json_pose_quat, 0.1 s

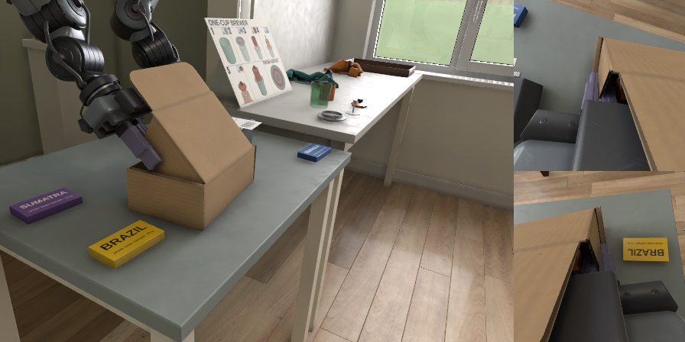R 22 -100 110, 72 10 -69, 14 -99 1, 7. L -7 108 109, 72 10 -69, 13 -99 -1, 7. Base. Camera 453 -542 357, -43 81 -39, 87 50 8
{"right": {"position": [0.022, -0.100, 0.110], "rotation": [0.025, -0.917, -0.067, -0.393], "gripper": 0.007}, "left": {"position": [-0.007, 0.108, 0.109], "rotation": [0.030, -0.918, -0.058, -0.391], "gripper": 0.007}, "base": [0.000, 0.000, 0.000]}

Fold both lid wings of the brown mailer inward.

{"right": {"position": [0.022, -0.100, 0.108], "rotation": [0.024, -0.914, -0.071, -0.399], "gripper": 0.000}, "left": {"position": [-0.007, 0.108, 0.108], "rotation": [0.029, -0.916, -0.053, -0.398], "gripper": 0.000}}
